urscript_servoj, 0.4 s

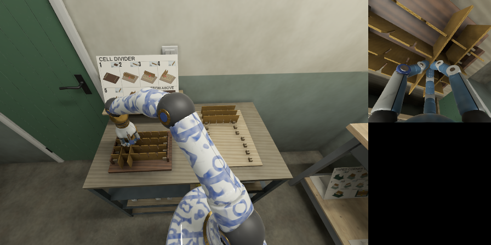R joints -31 48 23 76 -20 59 -33, 463 400 93, 1 2 -100, 0 100 2, 0, tips 0 -9 146, 5 5 146, -6 4 146. Torso joints 539. Base. Head -3 49. Camera 18 147 741, 66 -3 -75, -5 -100 0
servoj([-0.5383, 0.8461, 0.4049, 1.3182, -0.3436, 1.0259, -0.5757])
rq_move(255)
set_thumb([0.000, -0.009, 0.146])
set_index([0.005, 0.005, 0.146])
set_middle([-0.006, 0.004, 0.146])
set_torso([0.539])
set_base([0.000, 0.000, 0.0000])
set_head([-0.0513, 0.8500])

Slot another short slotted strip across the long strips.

servoj([-0.5319, 0.8413, 0.4152, 1.3160, -0.3485, 1.0359, -0.5734])
rq_move(245)
set_thumb([0.000, -0.013, 0.146])
set_index([0.008, 0.007, 0.146])
set_middle([-0.009, 0.007, 0.146])
